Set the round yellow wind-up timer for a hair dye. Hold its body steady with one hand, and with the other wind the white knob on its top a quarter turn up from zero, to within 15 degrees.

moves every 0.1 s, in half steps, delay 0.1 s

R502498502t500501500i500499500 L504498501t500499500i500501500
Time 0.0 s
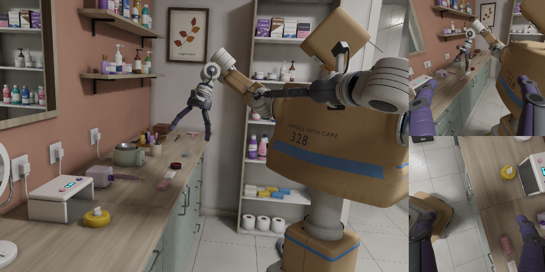C512 R490553524472590467411487543126t500426646i500574647e525498599 L553507424472513595596496529126t500575646i500426647e636499360

R496498499496502501500t500511500i500489500e500504502 L504498501503498487500t500488500i500512500
R482498494489508504500t500507502i500490503e501512506 L502498500510496463500i500512500
R467500491481514508500t500503500i500497500e504520511 L502498500517492439500t500489500i500511500
R455504489475518509500t500501499i500498499e506526511 L502498502524488421500t500493500i500511500
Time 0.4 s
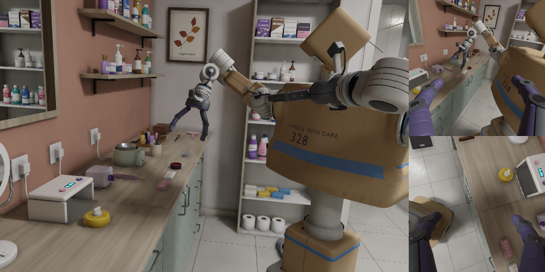C512 R487553523469588463412488547115t500433647i500565648e525499599 L553507424472513595593477530110t500563646i500437647e636500360

R446506489473522508500i500500498e501536514 L504498501528486410500t500494500i500511500
R445508490473524508500t500503499i500498499 L504498501527488406500t500495500i500511500
R445512490473526510500t500504501i500495501 L502498500527488406500t500494500i500511500
R445516490475526507500t500513502i500480502 L502496500527488408500t500493500i500511500
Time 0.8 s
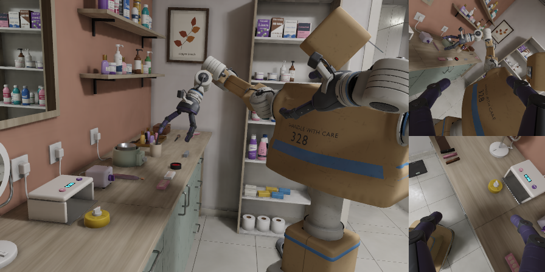C512 R474555520456577453423495564110t500436646i500563647e526507602 L553508424472513595548416526087t500555646i500451647e637503359

R443520490475528507500t500503501i500494501 L504496499527486408500t500492500i500511500
R443524490477528505500t500507501i500488501 L504498499527486408500t500492500i500504500
R443530490477530505500t500493498i500511498 L504498501527488408500t500492500i500505500
R440538486479532505500 L504498499527488406500t500492500
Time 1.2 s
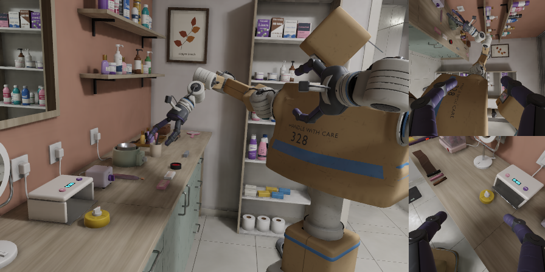C512 R462560518446568450435504576091t500443648i500551649e524510602 L553507424472513595489401510070t500546646i500459647e637506358

R442544486480532502500 L502498500525488409500t500493500
R443552484482532500500 L502498500527488408500t500497499i500511498e498508498
R445560481485534499500 L504498501527488408500t500497500i500501500
R446570477489534498500 L504498501527486406500i500499500
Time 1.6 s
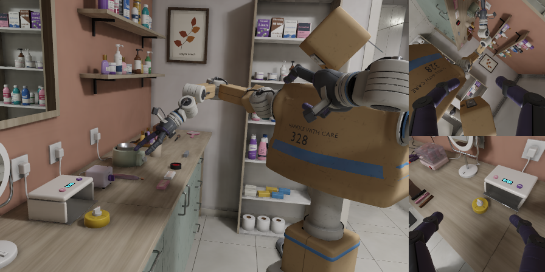C512 R447572514434561457458517589109t500436646i500562647e514520596 L553507424472513595423438486055t500539646i500467646e637509358

R450576470494534499500 L496508499515488429500t500499500
R455582465496534499500 L485524499499490459500
R462586459500534500500 L473542498486490474500
R470584455506532501500e455586407 L463556498479488478500
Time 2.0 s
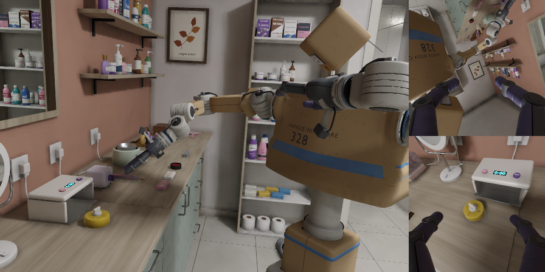C512 R436590508426561472480520596110t500436646i500563647e503538583 L550513423470521593407471476058t500538646i500463647e634508358

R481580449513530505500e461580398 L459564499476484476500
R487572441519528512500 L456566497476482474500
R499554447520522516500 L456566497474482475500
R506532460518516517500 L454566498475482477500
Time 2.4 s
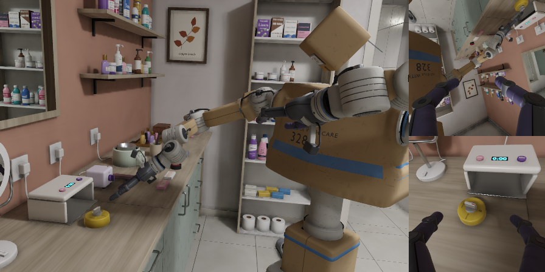C512 R432605497419558494498508600110t500436646i500563647e497552562 L539528422466542584406484470058t500538646i500463647e626502362

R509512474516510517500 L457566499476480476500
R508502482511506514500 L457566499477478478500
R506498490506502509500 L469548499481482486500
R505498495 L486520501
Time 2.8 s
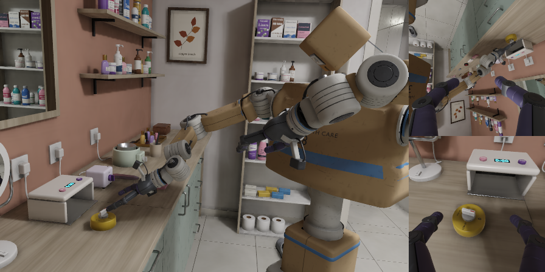C512 R433607493414551503503500600110t500436646i500563647e495553554 L530542422463559571409493459058t500538646i500463647e617498366

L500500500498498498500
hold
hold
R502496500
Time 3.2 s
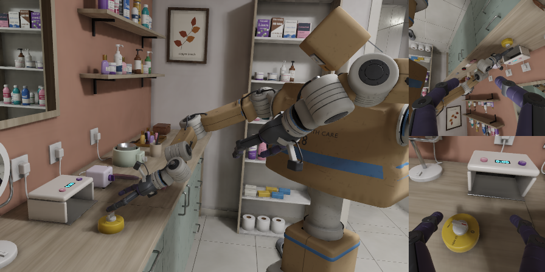C512 R433607493414550503503500600110t500436646i500563647e495553553 L530543422463560570409493458058t500538646i500463647e617497367

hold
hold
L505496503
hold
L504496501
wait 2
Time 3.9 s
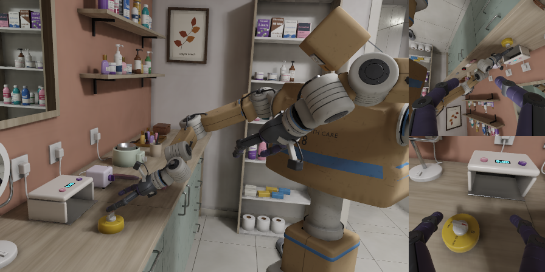C512 R433607493414550503503500600110t500436646i500563647e495553553 L530542422463560570410493458058t500538646i500463647e617497367

R531500481
R559504463
R567506459
R558504465500502502500
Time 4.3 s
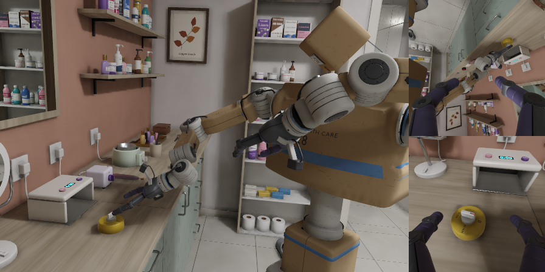C512 R441608488414550502503500600110t500436646i500563647e495556551 L530542422463560570409493458058t500538646i500463647e617497367

R533500481
R513500493
hold
hold
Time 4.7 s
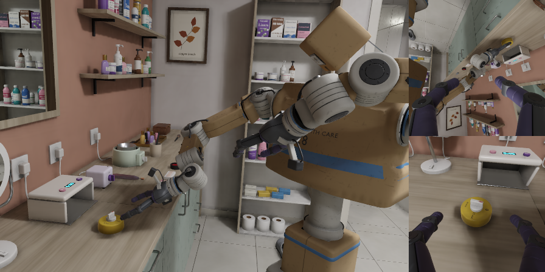C512 R446609484413550503504500600110t500436646i500563647e497560547 L530542422463560570409493458058t500538646i500463647e617497367

hold
hold
R502494502
R502492502
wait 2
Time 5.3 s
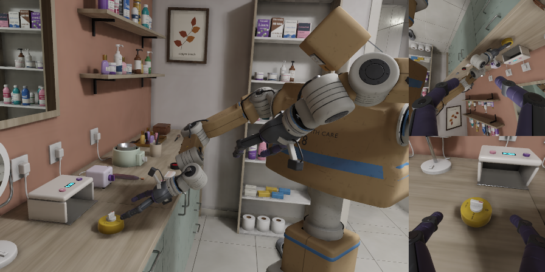C512 R446608484413550503504500600110t500436646i500563647e497560547 L530542422463560570409493458058t500538646i500463647e617497367

hold
R490516500499500504500t500508500i500495500
R477538499500500510500
R467550501501500516500i500495500
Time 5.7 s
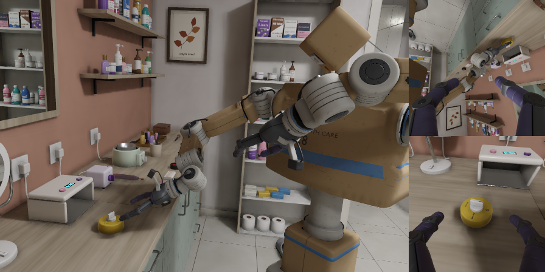C512 R444613484412547503504500600100t500442646i500559647e495556543 L530542422463560570410493458058t500538646i500463647e617497367

R464552502501498516500t500501500i500495500
R464544504499498515500i500495500
R464536504501500512500t500501500i500495500
R470524502500500508500t500503500i500495500
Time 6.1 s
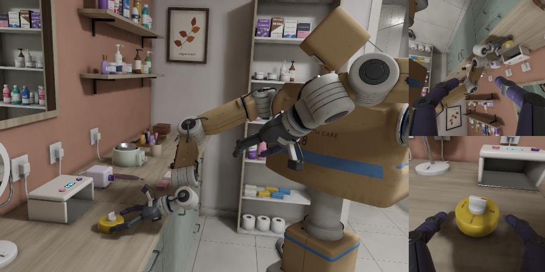C512 R435622485407536503503500600093t500444646i500554646e494554532 L530542422463560570410493458058t500538646i500463647e617497367

R478514501t500504500i500495500
R490504500t500504500i500495500
Rt500503500i500495500
Rt500503500i500499500
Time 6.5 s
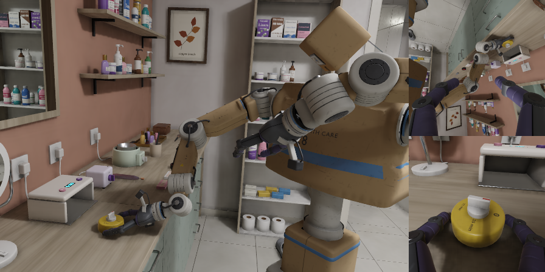C512 R432625484406535503503500600085t500448646i500550646e495555529 L530542422463560570410493458058t500538646i500463647e617497367

Rt500503500
R502498502t500503500
Rt500504500
hold
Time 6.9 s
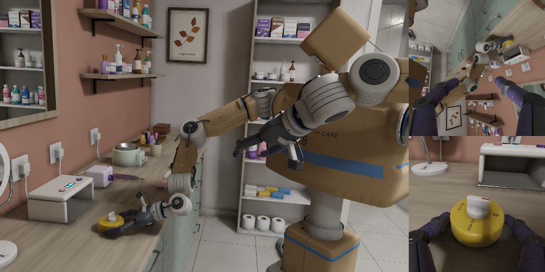C512 R432625485406535503503500600081t500452646i500549646e495555529 L530542422463560570409493458058t500538646i500463647e617497367

R502496502500500502500t500499500i500498500
Rt500508500i500485499
Rt500518499i500471497
Rt500525497i500463493
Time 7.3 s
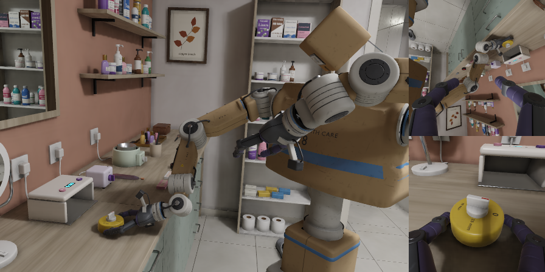C512 R432625485406534503503500600077t500453646i500547646e495555529 L530542422463560570409493458058t500538646i500463647e617497367

hold
R502492500t500527496i500463492 L502500502t500494500i500506500
R507474496502496500500 L497508503498498498500t500488500i500512500
R515450493506492499500t500526496 L491518504495494495500t500488500i500512500
R531440481511482496500 L485526505494492493500t500497499i500505499e475496516
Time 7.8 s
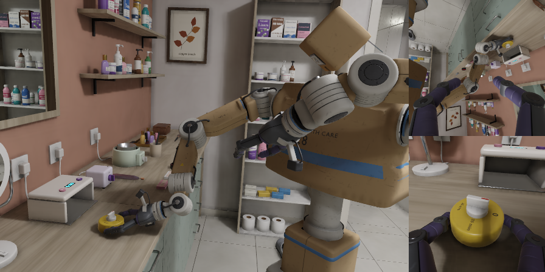C512 R433622484406534501501499600075t500454646i500546646e493552531 L529544422462561569410493457043t500530646i500470647e615497367

R549436469517474494500 L480532504494490491500t500490497i500515496
R562444458520470496500 L479536505492490491500t500496499i500505499
R569456452520468498500 L479538505492490491500t500489498i500514496
R573466449520468498500 L478538503492488491500t500503502i500496502
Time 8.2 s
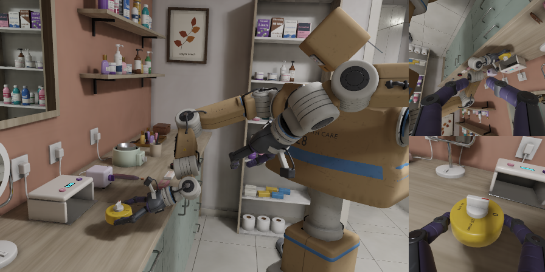C512 R442611478408538490485489598075t500454646i500546646e490546535 L525550423462566565412497452024t500522644i500481645e611497370

R576472447520466498500 L478536503492488491500t500503502
R578478446518466500500 L478536503492490493500
R576480447519466502500 L478536503492490493500
R576482447517466502500 L478538503494488491500
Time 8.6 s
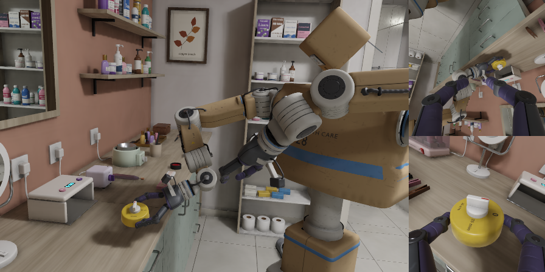C512 R457606467413542474461476589075t500454646i500546646e490544534 L519559423462572558416499446028t500523646i500478646e604498374

R577484449517466502500 L479538505494488491500
R579484448517466504500e504498471 L479538509492488493500
R578484446516466507500e505496466 L479536509490488494500
R576482447514466507500e508498459 L479536509492488493500
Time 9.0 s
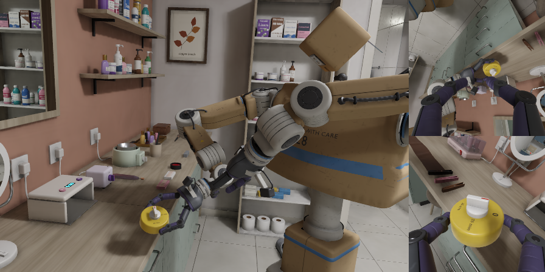C512 R473603455421544458442464573075t500454646i500546646e491545529 L514568424462577551421502439029t500523646i500477646e597501378

R577482449514466507500e509502457 L482536510492488493500
R579480448514464509500e513502454 L484532512493490495500
R573480451512466510500e515500456 L488526511495490495500
R562478458510472508500e512500463 L492520510495492497500
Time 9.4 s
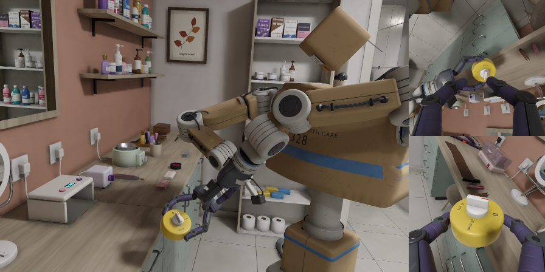C512 R489600444430545444428453552075t500454646i500546646e493546521 L509576426463581544426502433029t500523646i500477646e591504384

R547480469508480507500e508500472 L495512507
R525486484503490503500e506496480 L499504506498498500500
R511492494e502492489
R504496499500500500500e499492494
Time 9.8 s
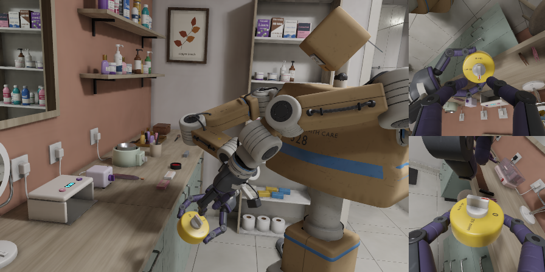C512 R499597436438545436424447537075t500454646i500546646e496547515 L508580427462583541428502430029t500523646i500477646e589505386

R502496502e499494496
Re499494496
hold
L502500502t500495500i500505500
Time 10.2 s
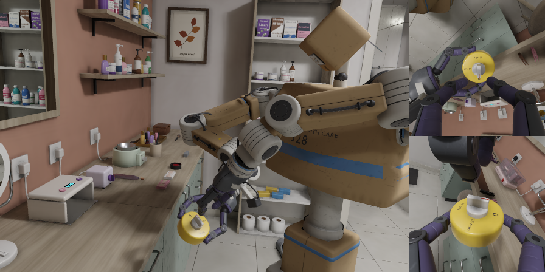C512 R499597436438545436424447537075t500454646i500546646e496547515 L507580427462583541429502430029t500523646i500477646e589505386

L495514505500502500500
L488528511500504502500t500494500
L487532515t500495500i500505500
L489530515500502502500t500495500i500505500
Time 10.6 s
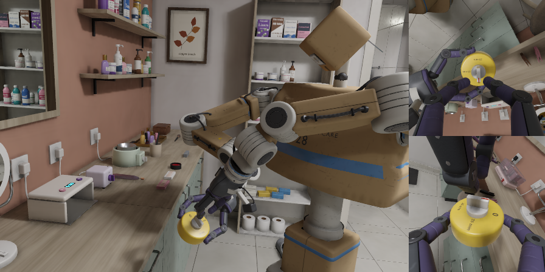C512 R499597436438545436424447537075t500454646i500546646e496547515 L505585429463583542427502431018t500517646i500482646e586509389

L490522512t500495500i500505500
L494516510t500495500i500505500
L499506506t500495500i500505500
Lt500499500i500505500
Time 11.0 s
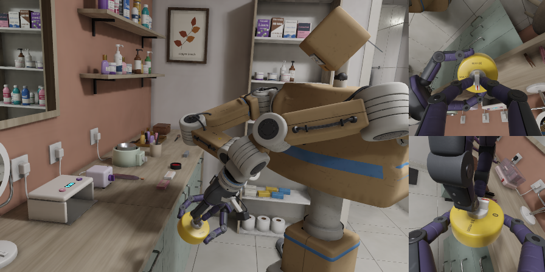C512 R499597436438545436424447537075t500454646i500546646e496547515 L503589431462583542427502432006t500511646i500488647e584512391

Li500505500
Lt500494497i500507497
Lt500484493i500517491
Lt500477488i500527483
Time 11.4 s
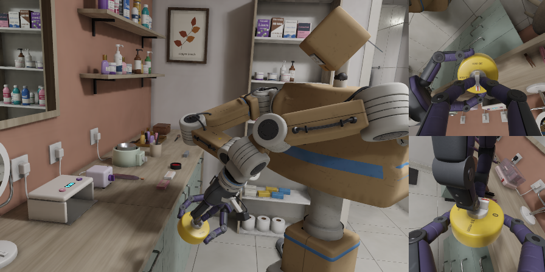C512 R499597436438545436424447537075t500454646i500546646e496547515 L503589431462583542427501432004t500511646i500491647e584512391

L502498502498504502500t500477487i500529482
L504498499488524513500t500477488i500530482
L504498499479548525500t500478488
L504496501469568535500
